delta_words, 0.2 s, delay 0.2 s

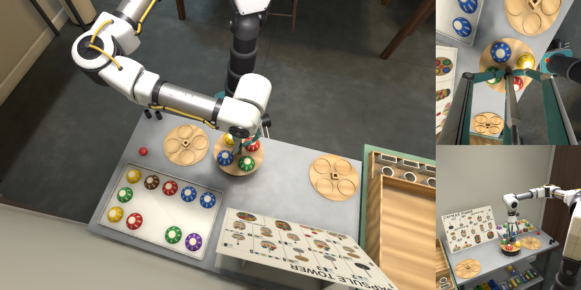R 64 749 341, -2 100 3, 41 -2 91, 18, tips 0 -15 199, 14 8 199, -13 7 199. Base. Camera 879, -1 91 41, 100 1 0

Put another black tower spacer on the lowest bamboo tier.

R down 7 tipaway 0 close 15t500506499i491495497m508495497
